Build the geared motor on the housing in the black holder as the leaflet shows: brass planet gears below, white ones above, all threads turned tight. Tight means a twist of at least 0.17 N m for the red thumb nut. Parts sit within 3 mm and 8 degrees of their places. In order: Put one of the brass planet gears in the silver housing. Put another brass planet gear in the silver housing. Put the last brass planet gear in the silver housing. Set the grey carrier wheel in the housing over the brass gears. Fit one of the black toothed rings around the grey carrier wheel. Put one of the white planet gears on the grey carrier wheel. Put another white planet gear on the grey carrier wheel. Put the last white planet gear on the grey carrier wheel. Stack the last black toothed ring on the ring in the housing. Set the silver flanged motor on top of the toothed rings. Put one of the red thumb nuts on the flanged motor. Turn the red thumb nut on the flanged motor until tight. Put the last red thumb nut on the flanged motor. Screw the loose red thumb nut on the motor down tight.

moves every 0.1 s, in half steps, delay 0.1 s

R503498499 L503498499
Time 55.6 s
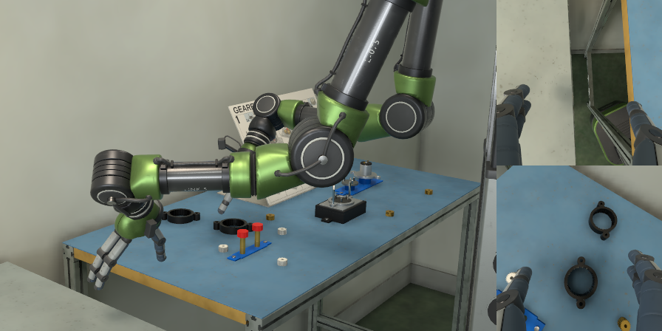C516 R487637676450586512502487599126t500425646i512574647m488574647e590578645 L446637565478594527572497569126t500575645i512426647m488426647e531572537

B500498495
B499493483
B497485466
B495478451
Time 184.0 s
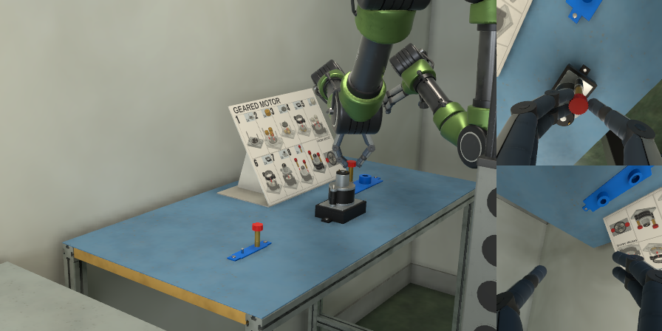C516 R615596765487568572403507476089t500446645i512553647m488553647e638597650 L571626718500600500600500494019t500520644i512484646m488483646e559576633

L503498499503382499500
L501498498503382499500
L501498498502382501500
L501498498502382501500
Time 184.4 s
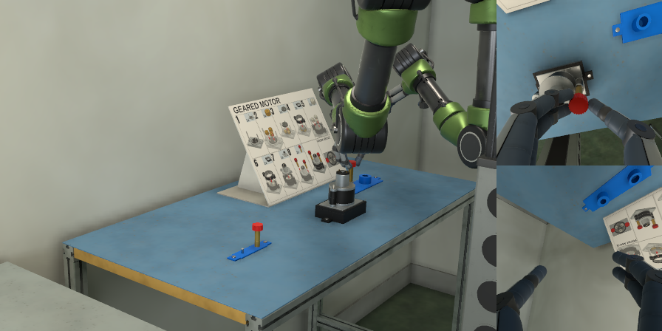C516 R615596764487568572403507476089t500446645i512553647m488553647e638597650 L571626718500600499579501562019t500520644i512484646m488483646e561584622

L500496500502390501500t500503501i500499500m500499500
L500496500503426499500t500495499i500505499m500505499
L501496498503472499500t500486495i500512496m500512496
L502500497502534501500t500479491i500517493m500517493
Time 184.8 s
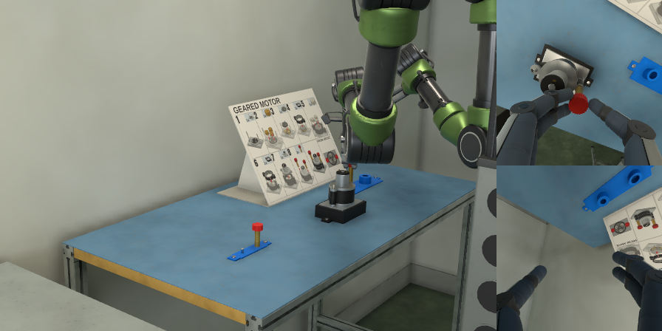C516 R615595764487568572403507476089t500446645i512553647m488553647e638597650 L571626718500600499526500597020t500520644i512484646m488483646e564587616

L502500497502578501500t500482492
L502498497500606500500t500482492m500516494
L502498497500616500500i500515494
L502498497500618500500
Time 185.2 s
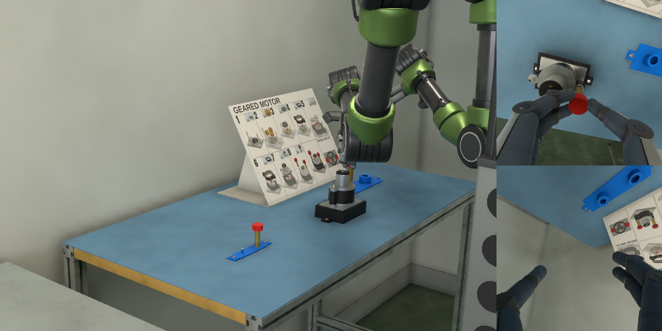C516 R614596765487568572403507476089t500446645i512553647m488553647e638597650 L571626718500600500556500583014t500517643i512486645m488486645e563586618

L502498497501618498500
L500498496501618498500
L500498496501618498500
L500498496501618498500
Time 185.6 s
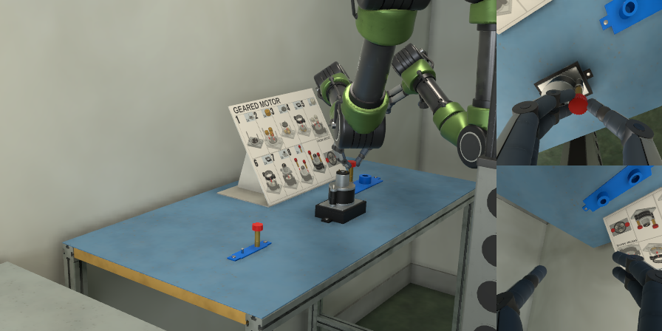C516 R615596765487568572403507476089t500446645i512553647m488553647e638597650 L571626718499600500597501526014t500517643i512486645m488486646e560580627

L501498494498610499500t500487495i500511496m500511496
L500498496498574499500t500496499i500504499m500504499
L500498496498528499500t500501500i500499500m500499500
L500498496500466500500t500502500i500499500m500499500
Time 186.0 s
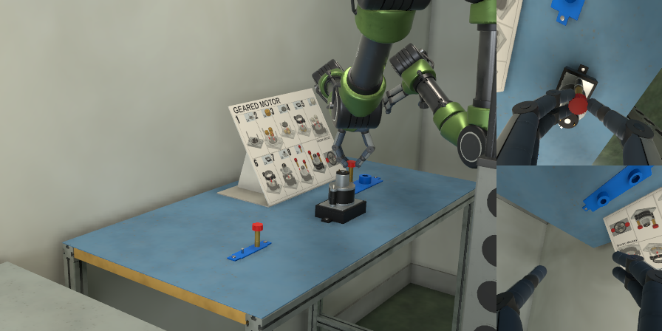C516 R615596765487568572403507476089t500446645i512553647m488553647e638597650 L571626718500600500593500462015t500518643i512486646m488485646e560572638

L500498496500420500500
L499498497500392500500
L501498498500384500500
L501498498502382501500i500501499
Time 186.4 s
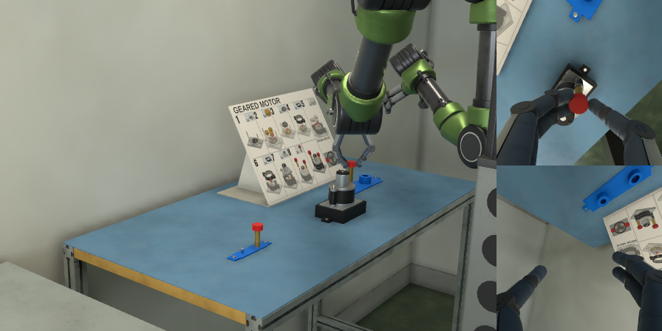C516 R615596764487568572403507476089t500446645i512553647m488553647e638597650 L571626718500600499600500495019t500520644i512484646m488483646e559576632

L501498498502382501500t500499499
L501498498503382499500
L500498500503382499500t500498500
L501498498503382499500
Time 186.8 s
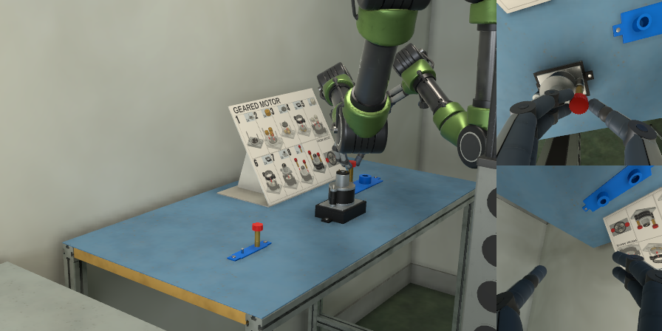C516 R615596765487568572403507476089t500446645i512553647m488553647e638597650 L571626718500600499579501562019t500520643i512484645m488483646e561584622

L501498498502390501500t500504502i500498501m500499500
L501498498502426501500t500497499i500504499m500506498
L501498498502474501500t500487496i500511497m500512496
L501498498502534501500t500480492i500516494m500517494
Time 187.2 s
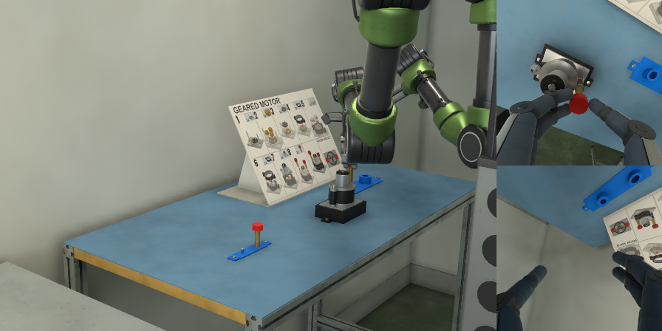C516 R615595764487568572403507476089t500446645i512553647m488553647e638597650 L571626718500600499526500597020t500521644i512484646m488484646e564587616

L501498498500578500500t500483493
L502498497500606500500t500482493i500516494m500517494
L502498497501616498500
L502498497501618498500i500515494
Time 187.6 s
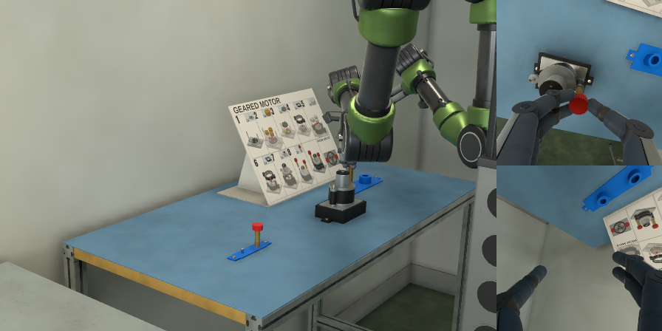C516 R614596765487568572403507476089t500446645i512553647m488553647e638597650 L571626718499600499556501583014t500518643i512486645m488486646e563586618

L502498497501618498500t500483493m500515494
L502498497501618498500t500484494i500514495
L502498497501618498500t500485494i500513495m500514494
L502498497501618498500
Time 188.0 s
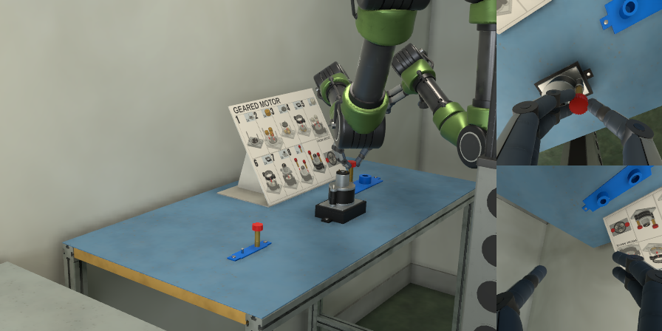C516 R614596765487568572403507476089t500446645i512553647m488553647e638597650 L571626718499600500597501525014t500518644i512486646m488486646e560580627

L501498494500612500500t500486494i500512495
L501498494498578499500t500486495m500513495
L502498497498540499500
Lt500487495
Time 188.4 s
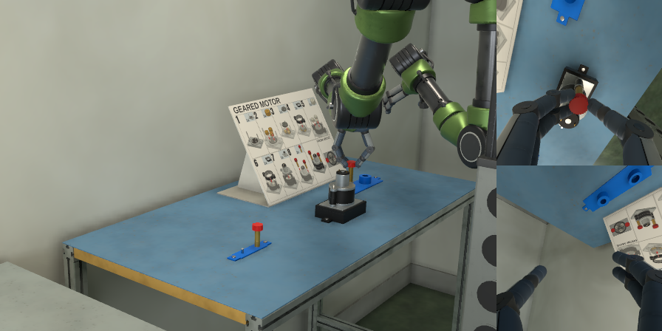C516 R615596765487568572403507476089t500446645i512553647m488553647e638597650 L571626718500600500592500461015t500518644i512486646m488486646e560572637

hold
hold
L500498496500494500500t500490497i500509497m500510497
L502498497500484500500t500497499i500503499m500503499
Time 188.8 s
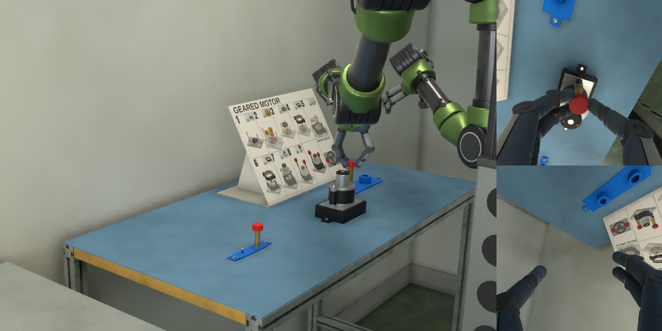C516 R614596764487568572403507476089t500446645i512553647m488553647e638597650 L571626718500600500590500456015t500518644i512486646m488486646e560570639

L502498497502452501500t500501500i500499500m500499500
L502500497502418501500t500502500i500498500m500498500
L499500497502392501500
L499500497500382500500
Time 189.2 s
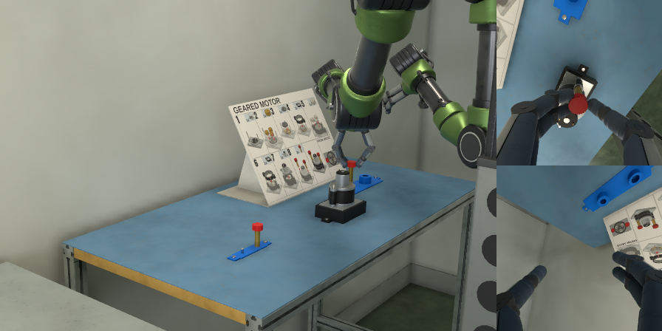C516 R615596765487568572403507476089t500446645i512553647m488553647e638597650 L571626718500600500597500477019t500519644i512484646m488483647e560574635

L499498497500378500500
L501498498503378499500
L500498500503380499500
L500498500503382499500
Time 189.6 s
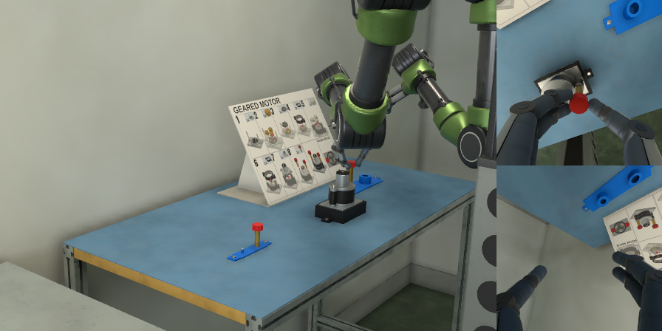C516 R615596764487568572403507476089t500446645i512553647m488553647e638597650 L571626718499600499588501547020t500520644i512483646m488483647e561582624

L500498500502382501500
L501498498502390501500t500502501i500501500m500501500
L501498498503426499500t500495499i500505499m500506498
L501496498503474499500t500486495i500512496m500513495
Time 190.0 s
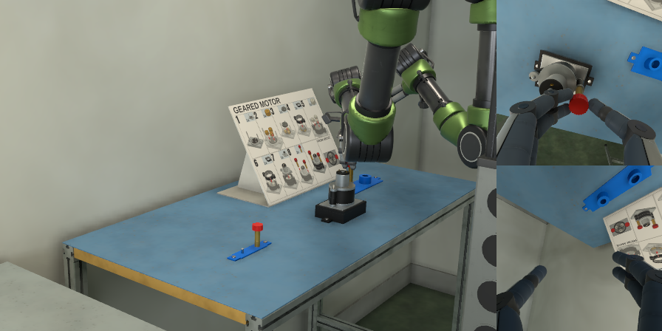C516 R615595764487568572403507476089t500446645i512553647m488553647e638597650 L571626718500600499537501593020t500521644i512483646m488483647e564586617

L501498498502534501500t500479491i500516493m500518493
L501498498500578500500t500482492i500515494
L502498497500606500500i500515494
L502496497501616498500t500483493
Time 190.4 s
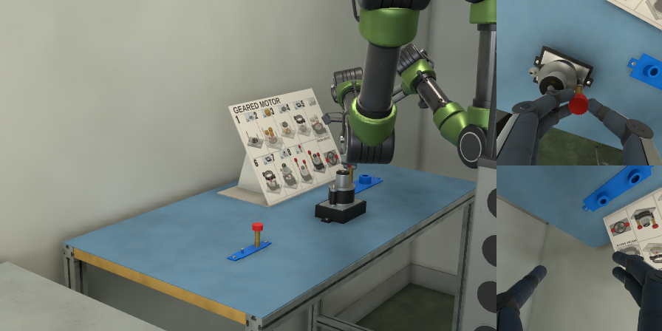C516 R615596765487568572403507476089t500446645i512553647m488553647e638597650 L571626718500600499542501591014t500517643i512486645m488485646e564586617

L502496497501618498500m500515494
L502496497501618498500
L502496497501618498500t500484494i500514495
L500496496501618498500
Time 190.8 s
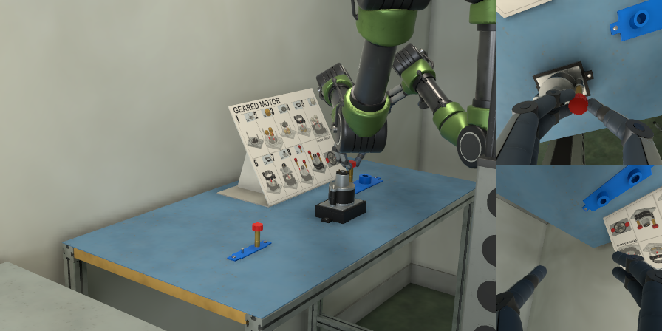C516 R614596765487568572403507476089t500446645i512553647m488553647e638597650 L571626718499600499591501542014t500517643i512486645m488486646e560582625

L500496496501618498500
L500496496501610498500t500488495i500510496m500511496
L502496497500574500500t500496499i500503499m500504499
L502496497498526499500t500501500i500499500m500499500
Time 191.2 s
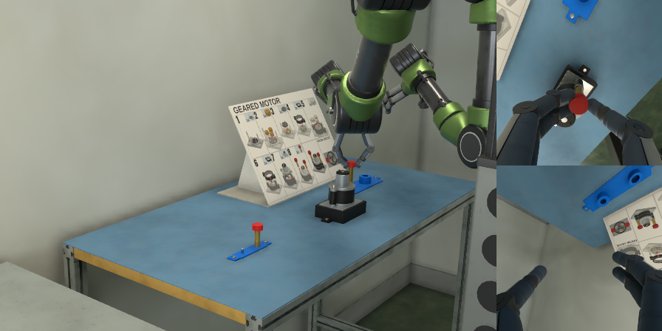C516 R615596765487568572403507476089t500446645i512553647m488553647e638597650 L571626718500600500596500473015t500518644i512486646m488486646e560574636

L502498497500466500500t500502500i500498500m500498500
L499498497500422500500
L499498497500394500500
L499498497500384500500
